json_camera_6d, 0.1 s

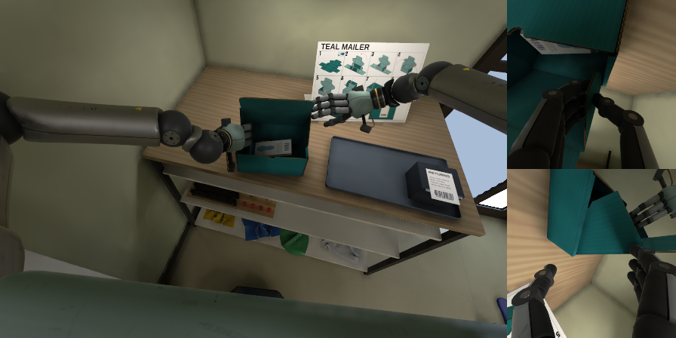R 227 -171 701, -82 20 54, -58 -18 -80, 113, tips 0 -65 145, 23 64 147, 0 66 147, -23 66 147. L -38 -118 691, 30 -29 91, -95 -6 29, 0, tips 0 9 144, 23 -6 146, 0 -6 146, -23 -6 145. Base. Head 6 54. Camera 1480, 0 -58 -82
{"right": {"position": [0.227, -0.171, 0.701], "rotation": [0.057, 0.964, -0.261, -0.576, -0.182, -0.797], "gripper": 0.113, "thumb": [0.000, -0.065, 0.145], "index": [0.023, 0.064, 0.147], "middle": [0.000, 0.066, 0.147], "ring": [-0.023, 0.066, 0.147]}, "left": {"position": [-0.038, -0.118, 0.691], "rotation": [0.030, 0.954, 0.298, -0.954, -0.061, 0.292], "gripper": 0.000, "thumb": [0.000, 0.009, 0.144], "index": [0.023, -0.006, 0.146], "middle": [0.000, -0.006, 0.146], "ring": [-0.023, -0.006, 0.145]}, "base": [0.000, 0.000, 0.000], "head": [0.100, 0.951]}

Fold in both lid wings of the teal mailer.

{"right": {"position": [0.217, -0.188, 0.715], "rotation": [0.048, 0.937, -0.347, -0.465, -0.287, -0.837], "gripper": 0.116, "thumb": [0.000, -0.068, 0.145], "index": [0.023, 0.066, 0.147], "middle": [0.000, 0.066, 0.147], "ring": [-0.023, 0.066, 0.147]}, "left": {"position": [-0.037, -0.117, 0.692], "rotation": [0.031, 0.955, 0.296, -0.953, -0.060, 0.296], "gripper": 0.000, "thumb": [0.000, -0.009, 0.134], "index": [0.023, 0.005, 0.141], "middle": [0.000, 0.005, 0.141], "ring": [-0.023, 0.010, 0.137]}, "base": [0.000, 0.000, 0.000], "head": [0.098, 0.950]}
